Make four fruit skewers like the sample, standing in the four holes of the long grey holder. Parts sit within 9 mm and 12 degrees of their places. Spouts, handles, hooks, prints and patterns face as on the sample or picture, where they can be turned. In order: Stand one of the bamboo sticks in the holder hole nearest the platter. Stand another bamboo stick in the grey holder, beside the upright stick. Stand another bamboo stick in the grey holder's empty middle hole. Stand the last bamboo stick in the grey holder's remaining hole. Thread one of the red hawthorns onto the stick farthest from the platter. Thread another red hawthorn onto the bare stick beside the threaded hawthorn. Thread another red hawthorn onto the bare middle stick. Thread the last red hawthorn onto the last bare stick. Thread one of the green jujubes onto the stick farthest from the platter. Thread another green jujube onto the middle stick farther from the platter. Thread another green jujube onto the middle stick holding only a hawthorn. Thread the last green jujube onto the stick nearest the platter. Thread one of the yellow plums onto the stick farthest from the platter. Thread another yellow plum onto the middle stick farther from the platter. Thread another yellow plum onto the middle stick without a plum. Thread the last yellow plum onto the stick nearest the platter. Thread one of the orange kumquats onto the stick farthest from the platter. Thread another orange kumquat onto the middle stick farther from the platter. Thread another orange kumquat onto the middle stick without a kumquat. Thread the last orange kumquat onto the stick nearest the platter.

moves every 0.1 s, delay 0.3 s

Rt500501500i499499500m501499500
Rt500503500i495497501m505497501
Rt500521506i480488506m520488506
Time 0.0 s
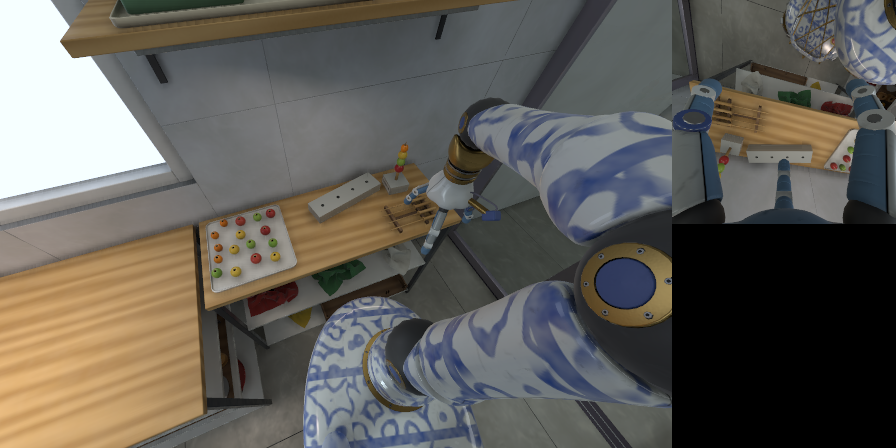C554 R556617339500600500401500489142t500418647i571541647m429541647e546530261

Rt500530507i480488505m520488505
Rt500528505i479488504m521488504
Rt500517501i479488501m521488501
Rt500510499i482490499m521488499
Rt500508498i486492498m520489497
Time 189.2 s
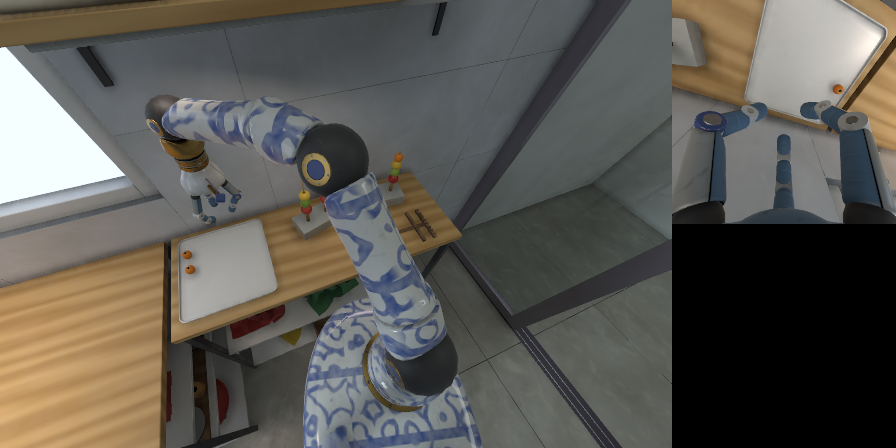C554 R420626350495600497403495477044t500470646i526515646m474515646e497556317

R464530475504495502500e475520493
R467532476504495501500
R473536479504496501500
R480537483503497501500
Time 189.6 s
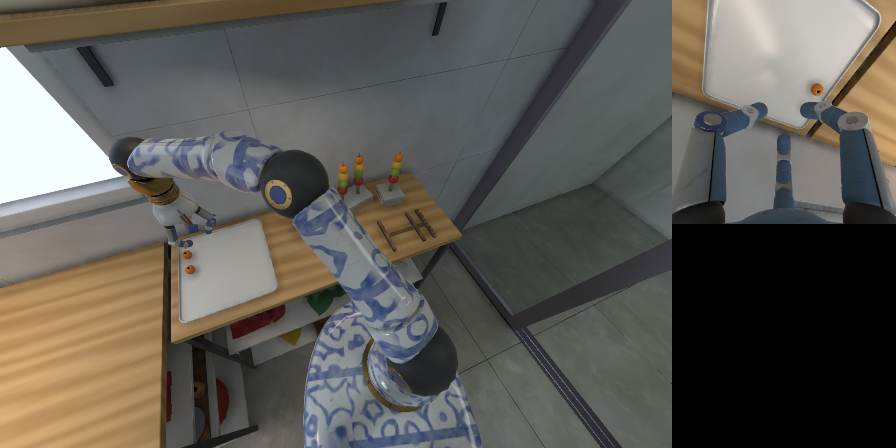C554 R403639340495600502405495471044t500470646i526515646m474515647e484564314

R489531490502498501500
R496523496501499501500
R500511500
hold
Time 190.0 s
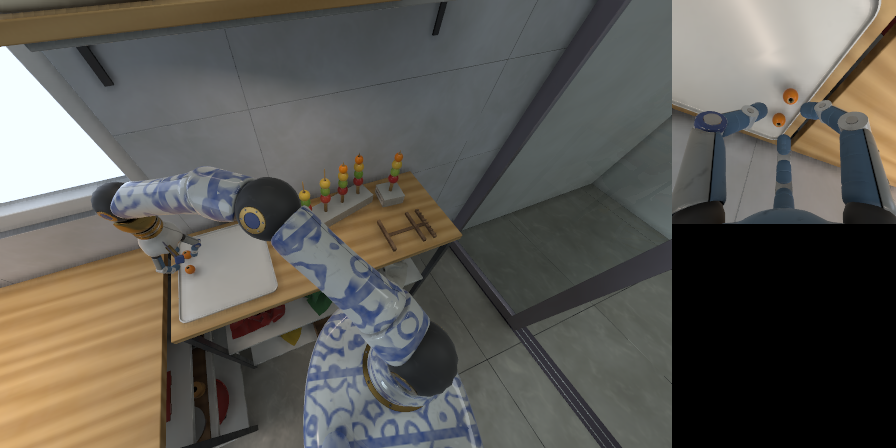C554 R391654331494600507407496465044t500470646i526515646m474515646e474573311

hold
hold
R500500500
R500501500t500502500i499499500m502499500
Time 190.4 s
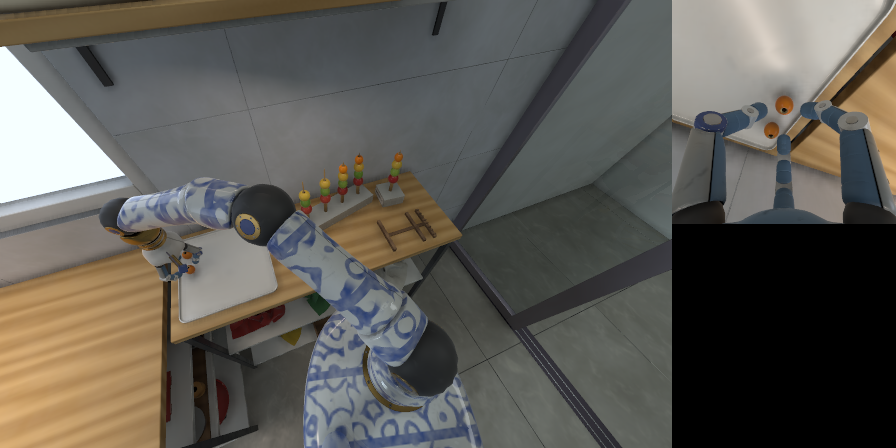C554 R390660330493599507407496464044t500470646i526515646m474515646e472576311

R500506500t500504500i497498500m504498500
R501512500m504498500
R500514500t500504500i497498500m504498500
R500513500t500504500i497498500m504498500
R500510499i497498500m504498500
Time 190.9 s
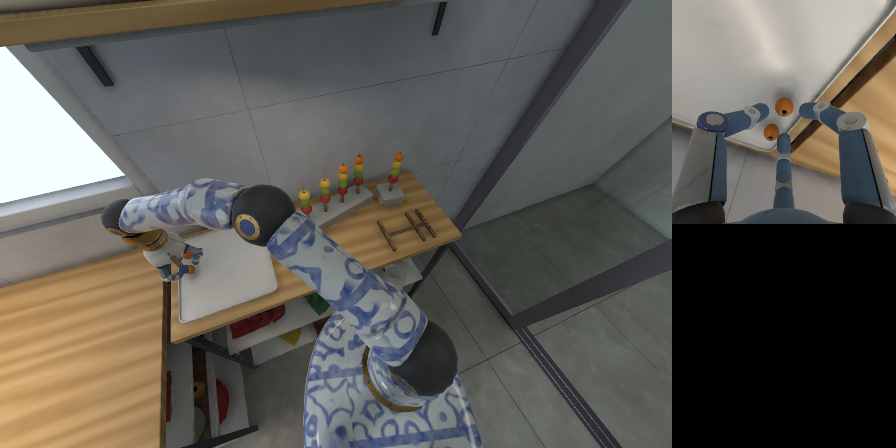C554 R390662330493599507407496464039t500473646i524514646m476514647e472576311

R500507499t500504500i497498500m504498500
R500503500i496498500m504498500
Rt500504500m504497500
Rt500504501i496498501m504497500
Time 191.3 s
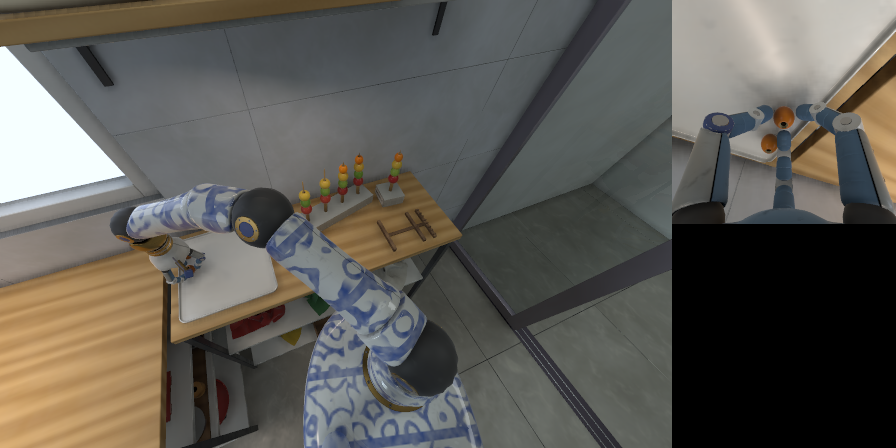C554 R390667329493599507407496464030t500477646i521512646m481511647e471578311

Rt500499501m500499500
Rt500501499i499499499m502498498
Rt500505498i495497497m507496497
R500499500t500506497i494497496m508496496
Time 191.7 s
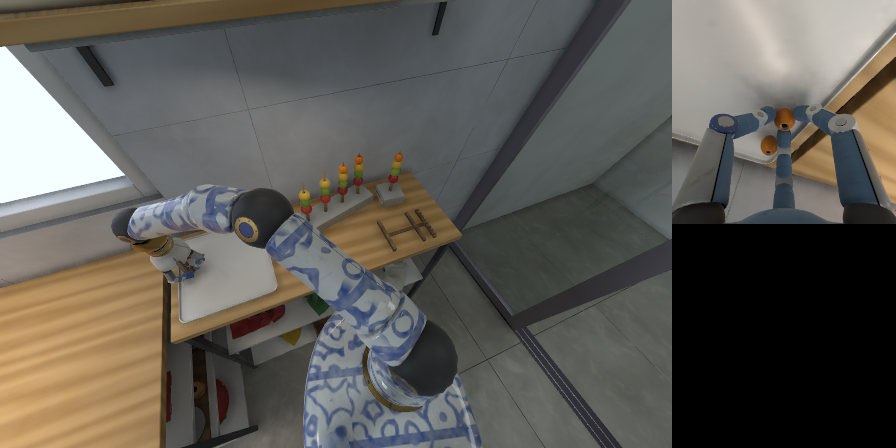C554 R390668330493599507407496464023t500481647i518510647m484509647e471579311

R500491500i494497497
R503481501m507496497
R516475510501500500500
R530473520501501500500
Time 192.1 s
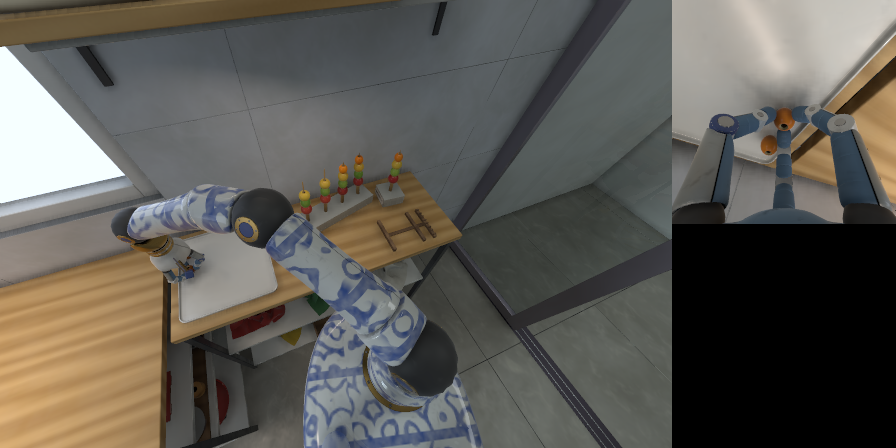C554 R390667329493599507407496464021t500481646i517509646m485509646e471579311

R538472525501503500500
R540472526501503499500t500505498i494497497
R540472527501503499500t500506498i493496497m508495496
R541472528501503499500t500507497i492496496m509494495
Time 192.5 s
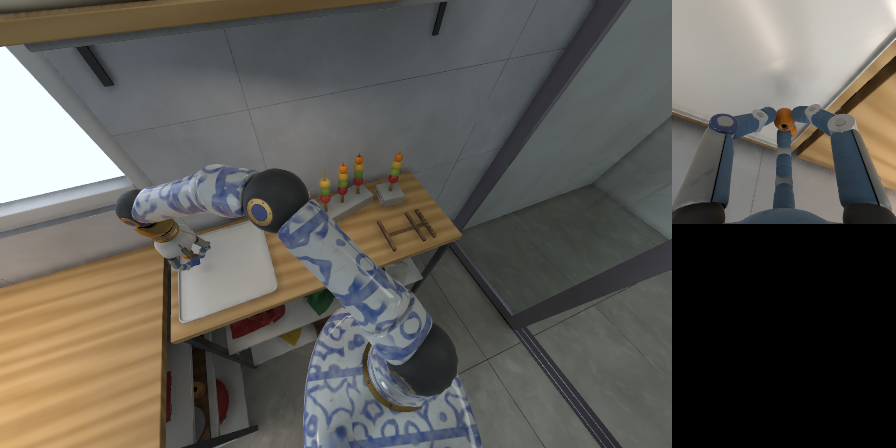C554 R399656335492599509406496465021t500481646i517509646m485509646e478570313

R541472527501503499500e533478504
R541472527501503499500e533480502
R542473527501503499500e531482499
R542473526501503499500
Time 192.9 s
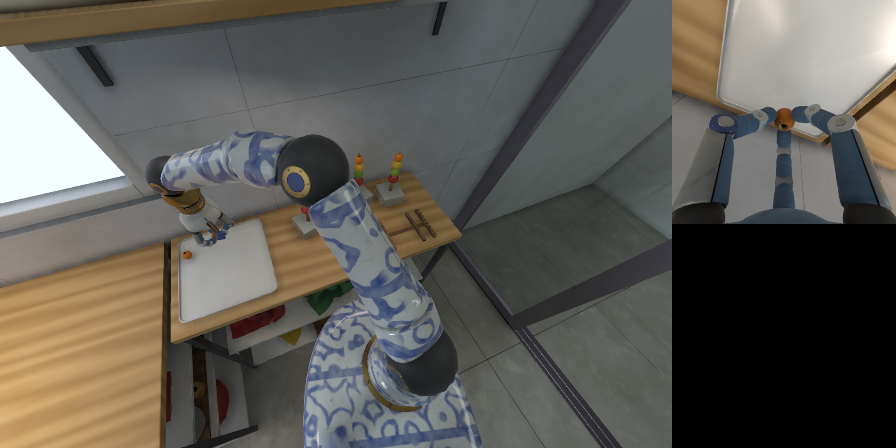C554 R416644348493599511405497469021t500482646i517509646m485509646e492557315

R542472526501504499500
R542473526501504499500t500505498i494497498m508495497
R542475526500504499500t500506498i493497497m509495496
R544475526500504500500m508495497
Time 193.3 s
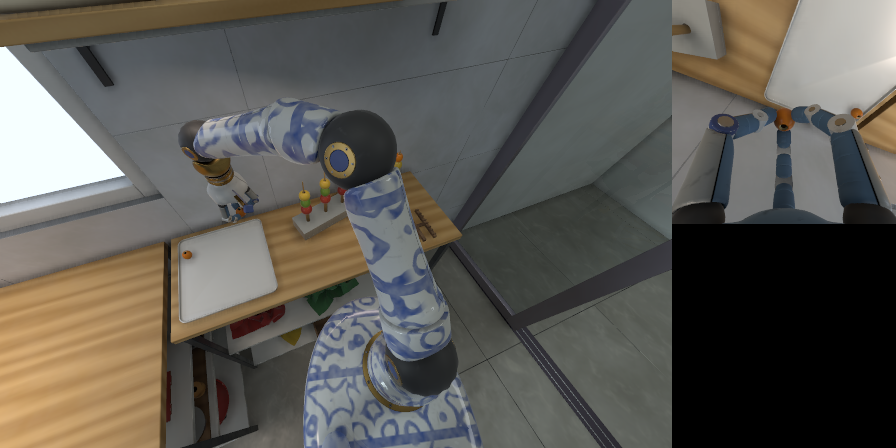C554 R434632360494599513404498473020t500482646i516509645m485509646e507549315

R546476524500504500500t500505498i494498498m506496497
R547478522499504500500t500504498i495498498
R549481521498504500500
R550484519497504500500
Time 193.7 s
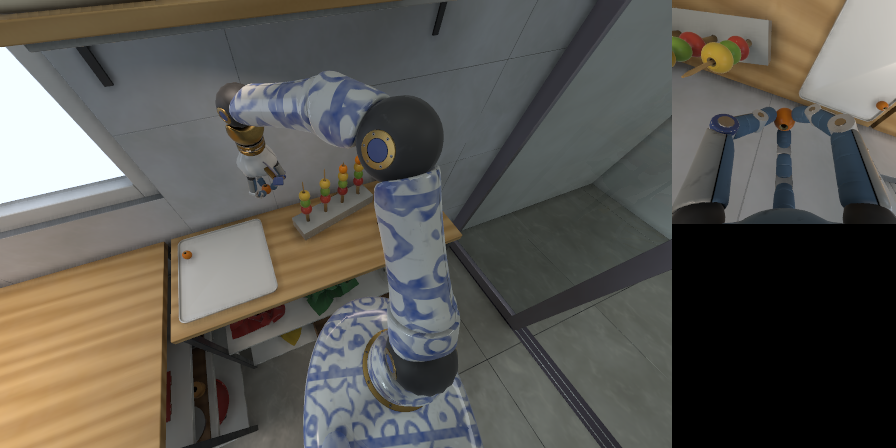C554 R453621371494599514402497479021t500482646i517509646m485509647e518543312

R549486515497503500500
R546488513497503500500
R537491510498503499500
R526495507499502499500
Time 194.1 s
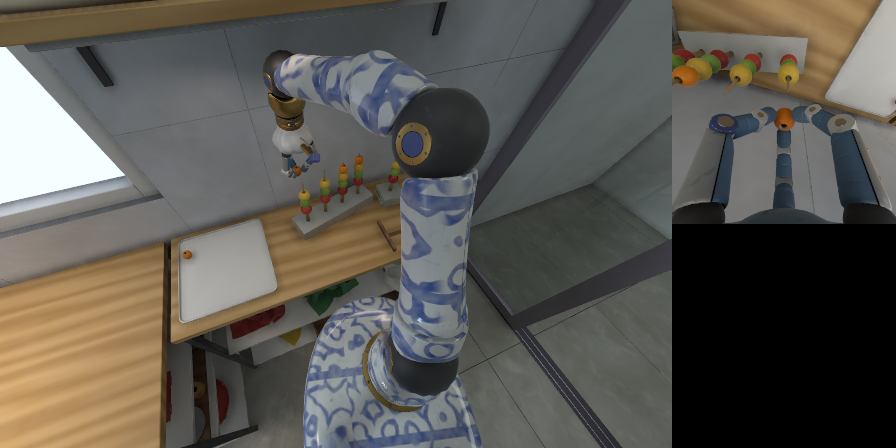C554 R474613380494599511401496485021t500481646i517509646m485509647e527540310

R513497503
hold
hold
hold
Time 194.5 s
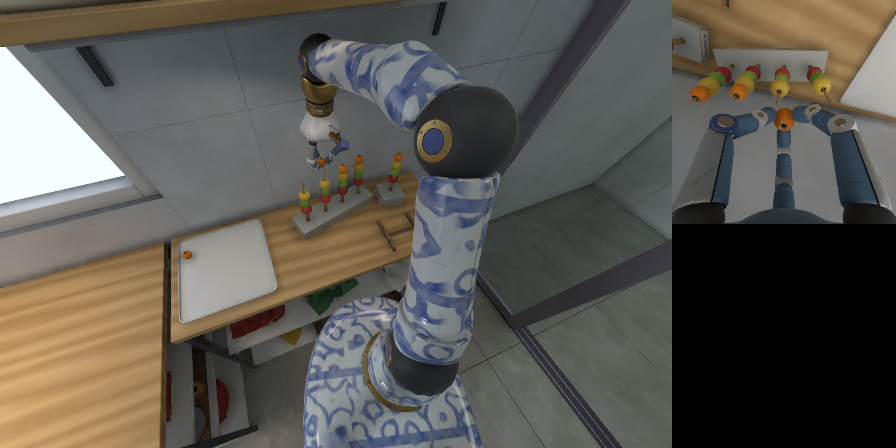C554 R489610384495599509401496488021t500481646i517509646m485509647e533539308

R501505503
R502510506501500499500
R502513506
R501513504502500499500
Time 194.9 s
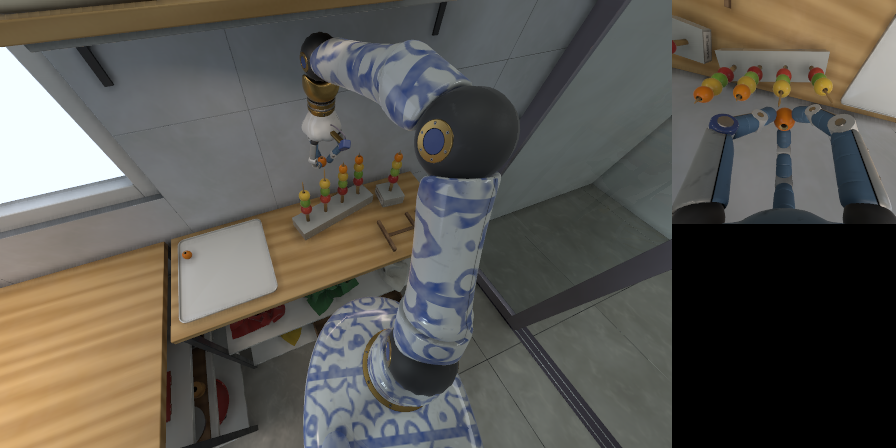C554 R489610384495599509401496488021t500481646i517509646m485509647e533539308

R501514501
R500515497
R499519493
R499522492t500505498i494497498m508495496
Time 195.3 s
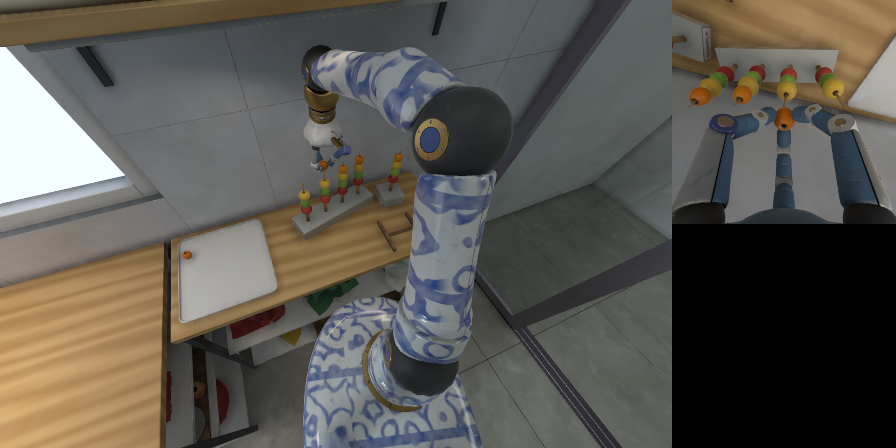C554 R490615386497599511401498488021t500481646i517509646m485509647e533540310

R499519495t500506498
R499514498t500507497i493496497m509494495
R500508499
hold
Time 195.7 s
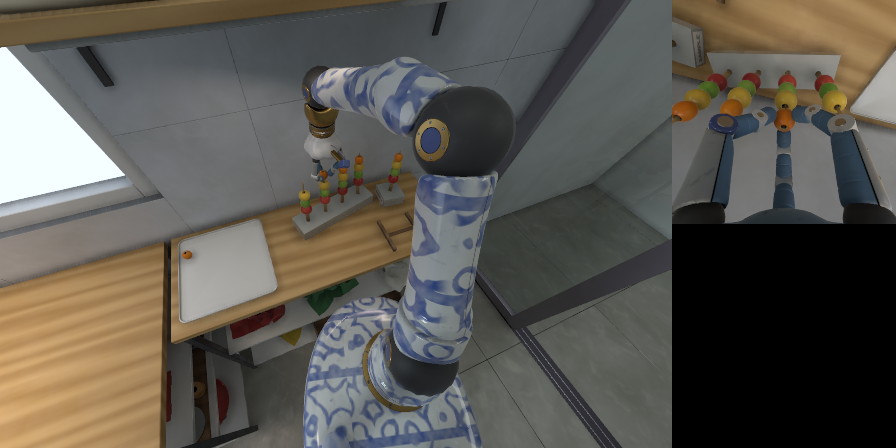C554 R489623384497599512401498488021t500481646i517509646m485509646e533540309

hold
hold
R499501500t500503499i496498499m505497498
R499498500t500499500i499500500m501500500
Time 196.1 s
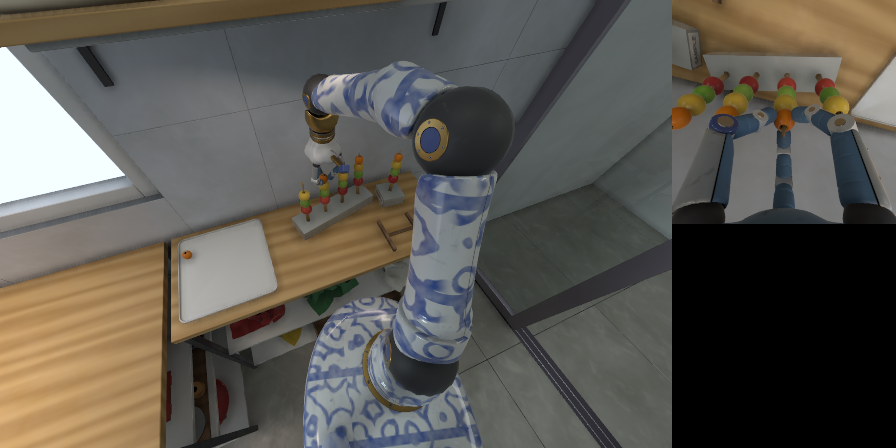C554 R489625384497599512401498488020t500482646i516509646m485509646e533540310

R500490500i501500500m499500500
R499481499t500499500i501501500m499501500
R490473494499499501500t500498500i502501500m498501500
R480470488497497502500t500492500i507504500m492505500
R468475482496496503500t500490500i508505500m490506500
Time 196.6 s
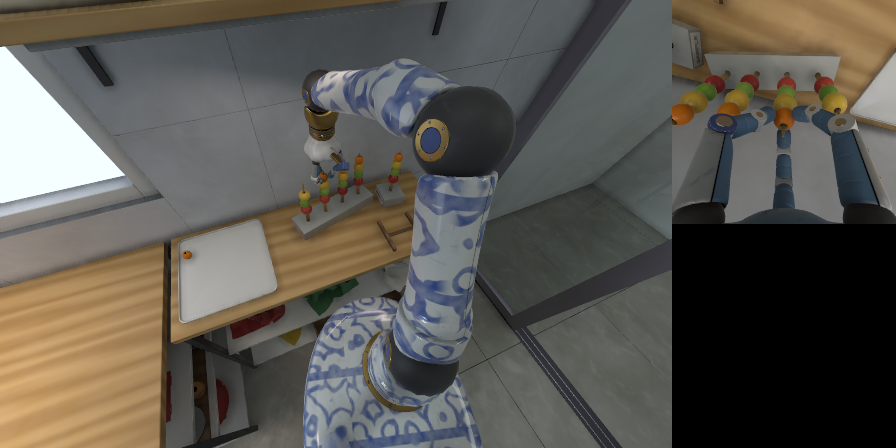C554 R489622384497599512401498488023t500480646i517509646m484509646e533540309

R458483476496494504500
R453489474496493505500e492502504
R452493474496492505500
R452497474496490505500
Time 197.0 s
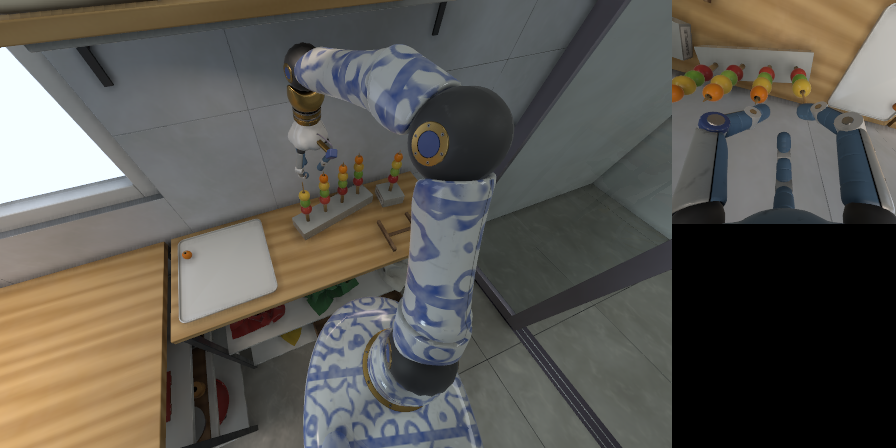C554 R478611377493599507402494484039t500472646i524513646m476514646e531538307

R451502474497489505500
R452508476499489505500
R452515477500489505500
R453522480501489504500
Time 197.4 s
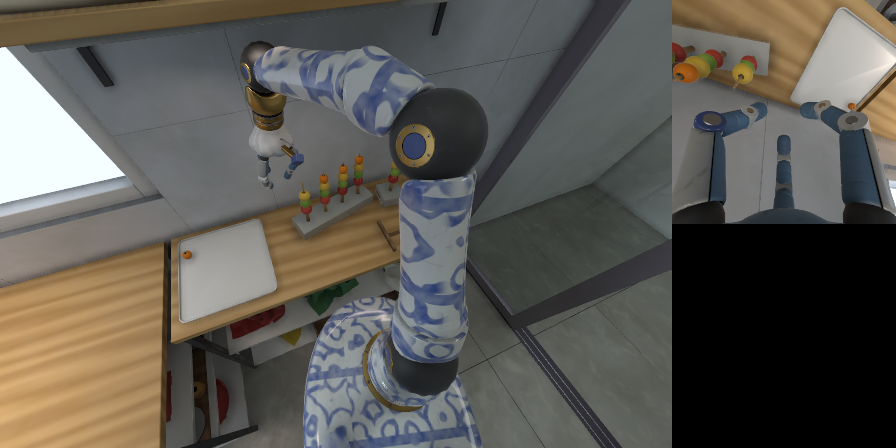C554 R457609365486599500405487471045t500470646i526515646m473515646e526540309

R455527483503490504500
R457531485505492503500
R458534487506493502500
R459536489507494502500
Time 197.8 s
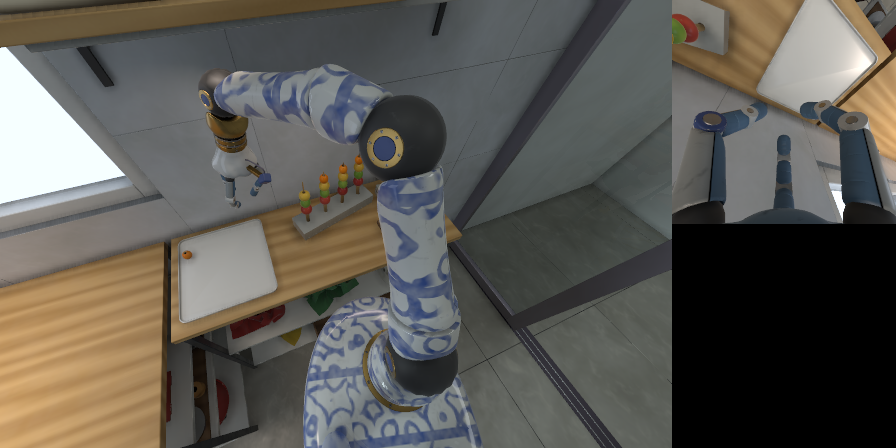C554 R436616355480598498412481456045t500470646i526515646m473515646e519543313

R460536490507495501500
R459535490508496501500
R458535491508497501500
R458534491508498500500
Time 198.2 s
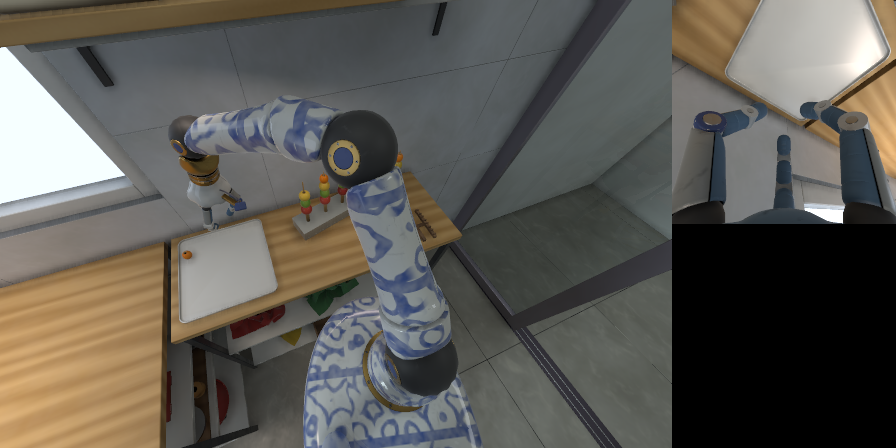C554 R418631349478597504418484446045t500470646i526515646m473515646e507550316

R457534491508499500500
R457531491508500500500
R460527492508500500500
R470522494506501500500
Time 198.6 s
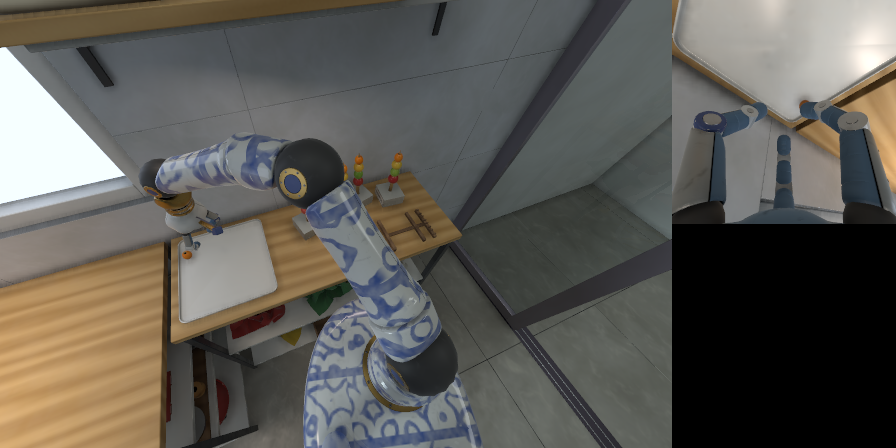C554 R400647345478597513420490440045t500470646i526515646m473515646e491559316

R482516497504501500500
R493508500
R498502500
hold
